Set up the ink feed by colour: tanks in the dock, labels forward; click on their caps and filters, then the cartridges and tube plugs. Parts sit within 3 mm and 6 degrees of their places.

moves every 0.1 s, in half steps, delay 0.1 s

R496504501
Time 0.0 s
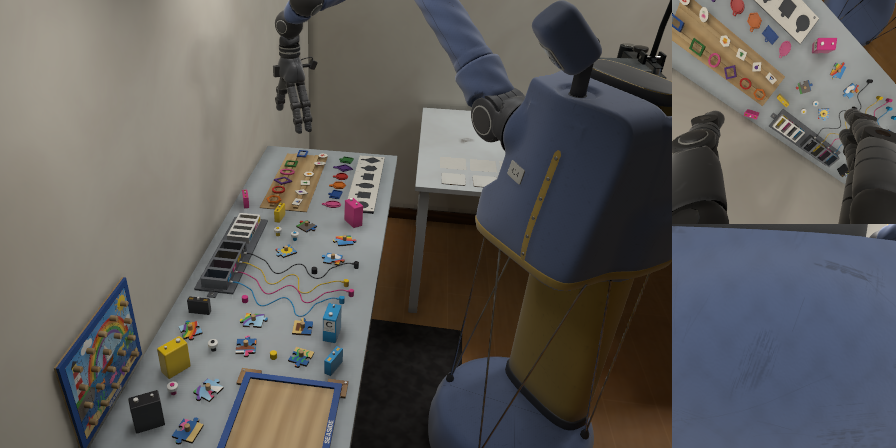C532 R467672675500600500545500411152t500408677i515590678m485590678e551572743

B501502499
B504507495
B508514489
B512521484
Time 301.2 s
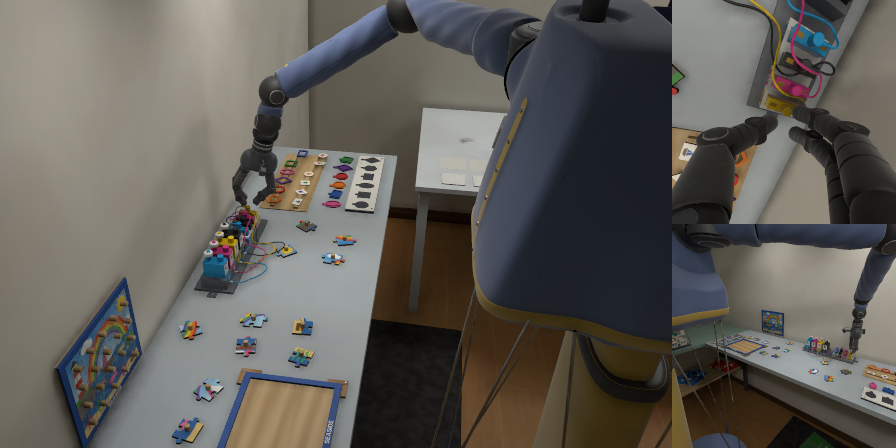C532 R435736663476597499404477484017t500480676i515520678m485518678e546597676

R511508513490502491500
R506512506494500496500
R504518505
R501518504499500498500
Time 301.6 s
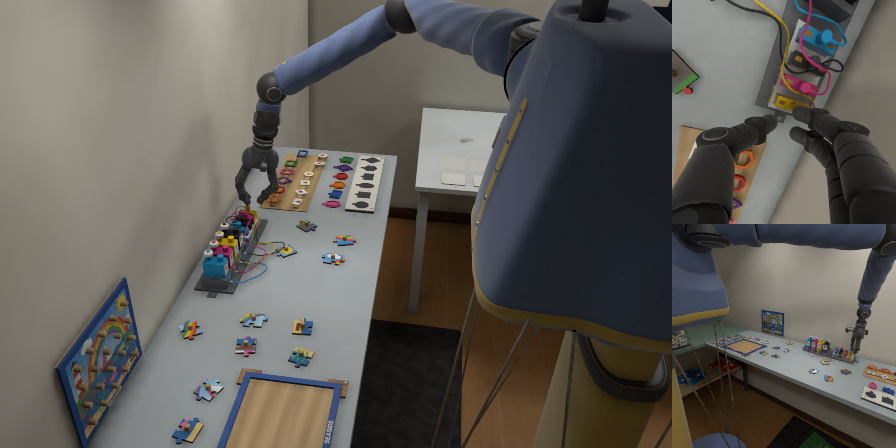C532 R437738665481598495403480485017t500480676i515520678m485519678e545598676

R501518502
R501522502
R503530503
R506534504i500500501
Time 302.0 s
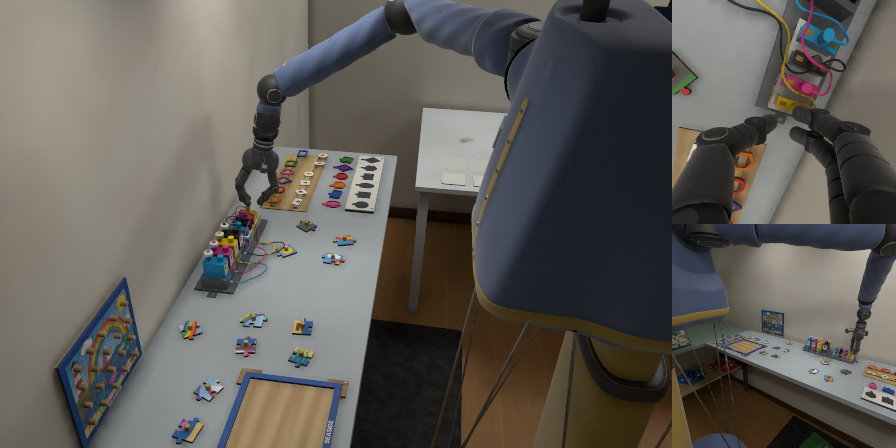C532 R437738665480598494403479486017t500480676i515519676m485519678e545599676

R508534504
hold
R503520503i500499503e497490499
R501508502i500499504
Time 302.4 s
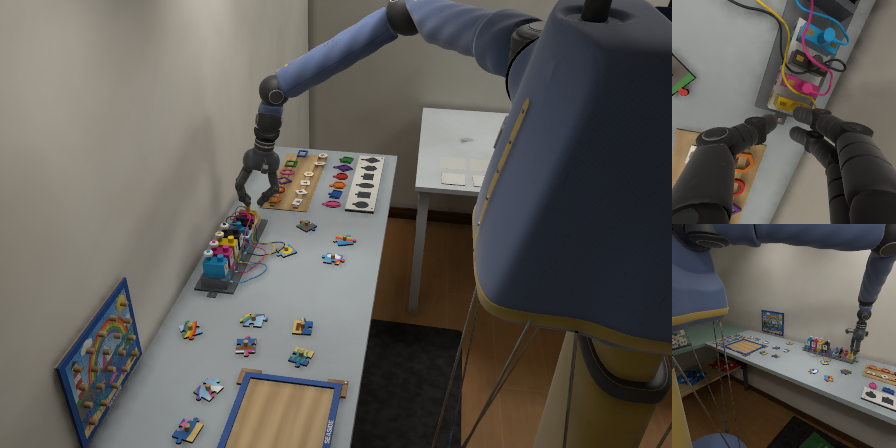C532 R437738665479598494403478486018t500480676i515521676m485519678e545598676

R498498501
R498492501
R496494501
Ri500500499
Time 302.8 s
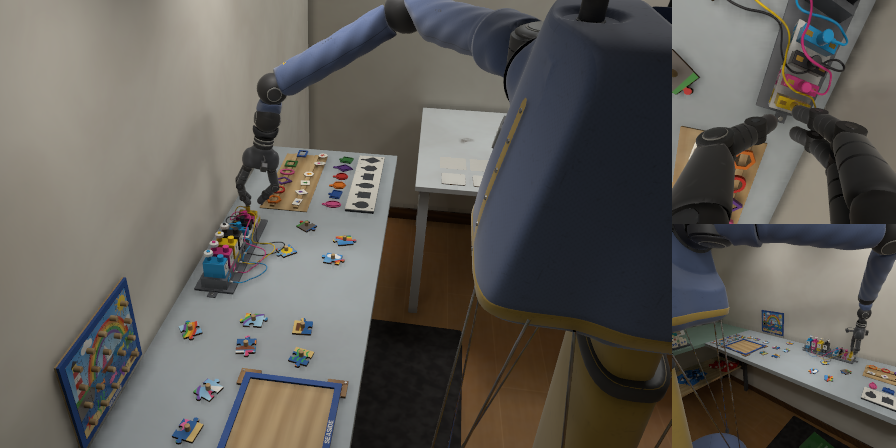C532 R437737665481598494403480485017t500480676i515520680m485519678e545597676

hold
R499504503
R499502503t500496500i500504499m500505500
R499486503t500487500i500512499m500513500
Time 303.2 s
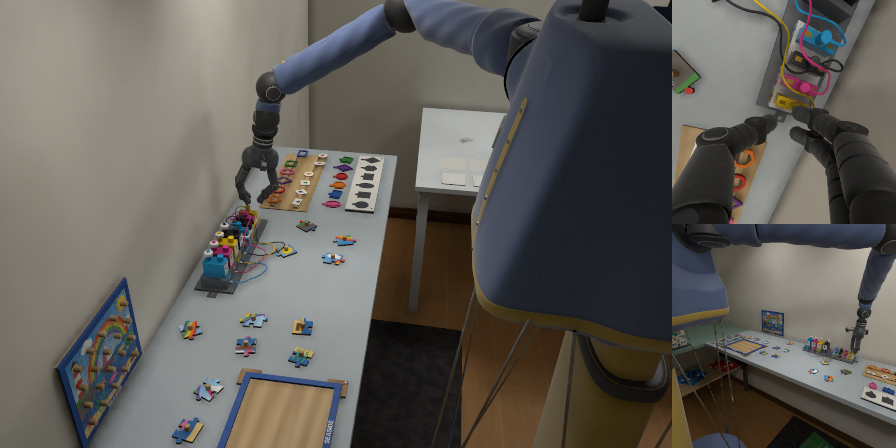C532 R437736665481598495403481485018t500479676i515520678m485519678e545597676

R499466503t500484500i500516499m500516500
R503434501i500513500
R509408501e542454519
R521398499e556450521
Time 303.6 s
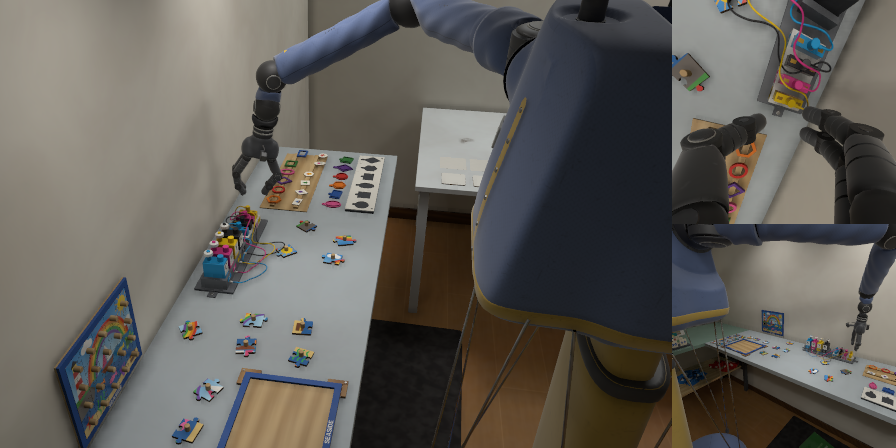C532 R438723665481598495403480485049t500464676i515535678m485535678e550591678

R528402497e560456520
R529430499
R521454499
R508482499
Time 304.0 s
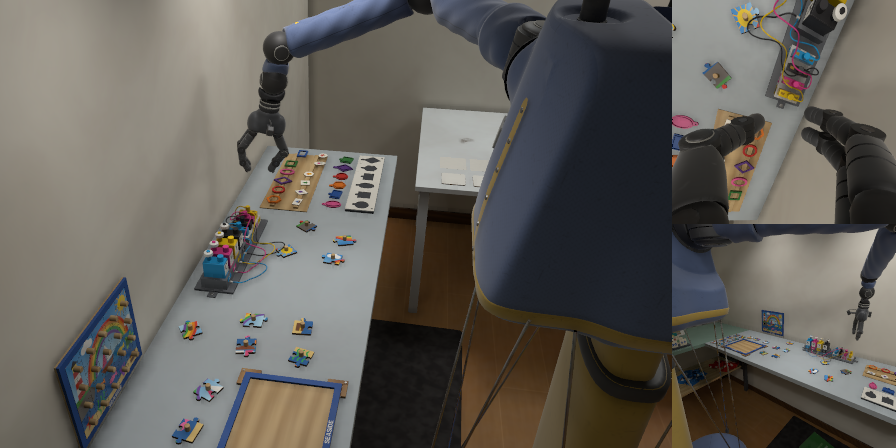C532 R444706664481598495403480485050t500463676i515536678m485535678e560585681

hold
R499506503
hold
hold
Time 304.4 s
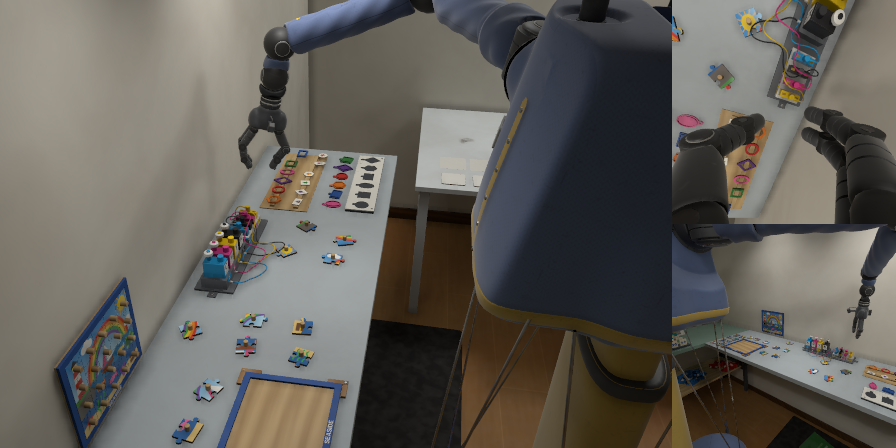C532 R445705664481598495403481485050t500463676i515536678m485535678e560585681

hold
hold
hold
hold
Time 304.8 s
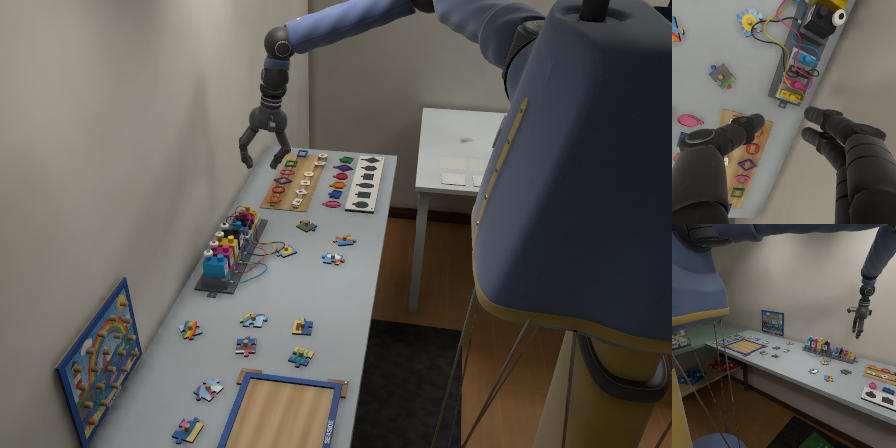C532 R445705664481598495403481485050t500463676i515536678m485535678e560585681

hold
hold
hold
hold
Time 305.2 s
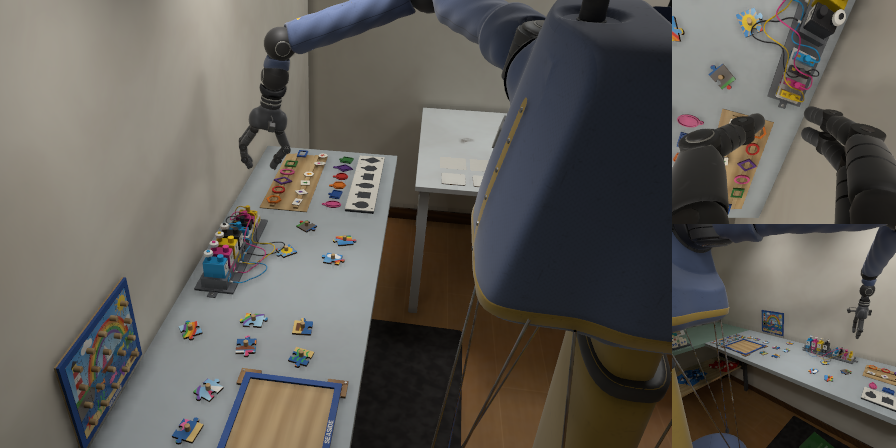C532 R445705664481598495403481485050t500463676i515536678m485535678e560585681

hold
hold
hold
hold
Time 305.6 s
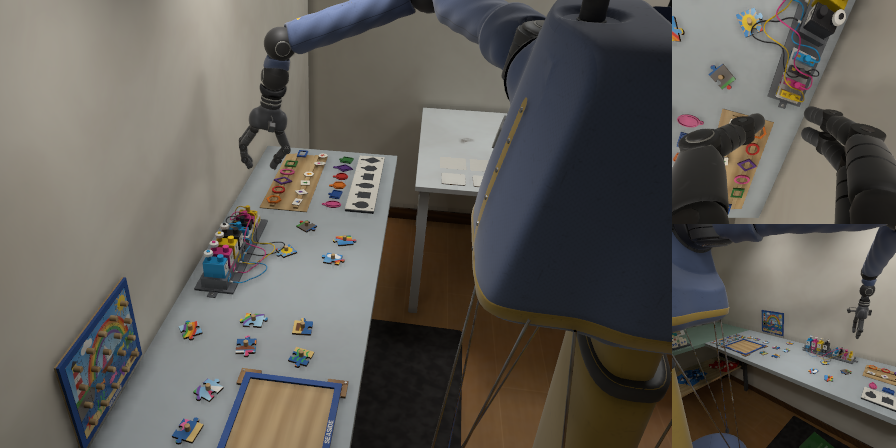C532 R445705664481598495403481485050t500463676i515536678m485535678e560585681

done
